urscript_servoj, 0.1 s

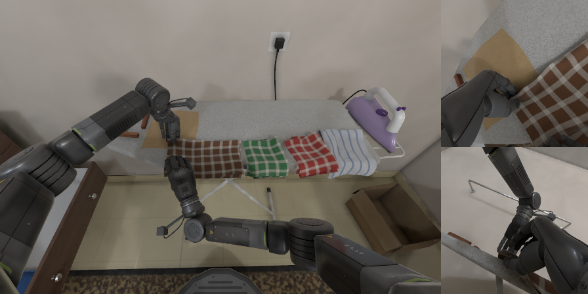R joints 35 1 -91 68 -92 -67 127, 457 169 905, 88 42 -21, 19 9 98, 21, tips 17 23 125, 21 58 126, 4 60 125, -13 58 122, -27 54 109. L joints 65 28 -65 73 56 -82 36, 557 171 906, -37 2 -93, -93 5 37, 0, tips 16 -49 122, 21 -63 125, 4 -64 124, -12 -60 122, -27 -63 109. Torso joints 346. Base. Head 0 49. Camera 75 2 1439, 65 0 -76, 0 -100 0
servoj([0.6117, 0.0116, -1.5902, 1.1804, -1.6084, -1.1741, 2.2079]) # right
rq_move(199) # right
set_thumb([0.017, 0.023, 0.125]) # right
set_index([0.021, 0.058, 0.126]) # right
set_middle([0.004, 0.060, 0.125]) # right
set_ring([-0.013, 0.058, 0.122]) # right
set_little([-0.027, 0.054, 0.109]) # right
servoj([1.1383, 0.4889, -1.1358, 1.2700, 0.9755, -1.4345, 0.6321]) # left
rq_move(255) # left
set_thumb([0.016, -0.049, 0.122]) # left
set_index([0.021, -0.063, 0.125]) # left
set_middle([0.004, -0.064, 0.124]) # left
set_ring([-0.012, -0.060, 0.122]) # left
set_little([-0.027, -0.063, 0.109]) # left
set_torso([0.346])
set_base([0.000, 0.000, 0.0000])
set_head([-0.0005, 0.8508])

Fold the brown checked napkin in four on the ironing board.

servoj([0.6155, 0.0088, -1.5897, 1.1712, -1.6117, -1.1759, 2.2136]) # right
rq_move(234) # right
set_thumb([0.015, 0.033, 0.124]) # right
set_index([0.021, 0.052, 0.126]) # right
set_middle([0.004, 0.055, 0.125]) # right
set_ring([-0.013, 0.053, 0.122]) # right
set_little([-0.027, 0.049, 0.109]) # right
servoj([1.1383, 0.4884, -1.1359, 1.2689, 0.9755, -1.4342, 0.6316]) # left
rq_move(254) # left
set_thumb([0.016, -0.050, 0.122]) # left
set_middle([0.004, -0.065, 0.125]) # left
set_ring([-0.013, -0.061, 0.122]) # left
set_little([-0.028, -0.063, 0.109]) # left
set_head([-0.0002, 0.8494])
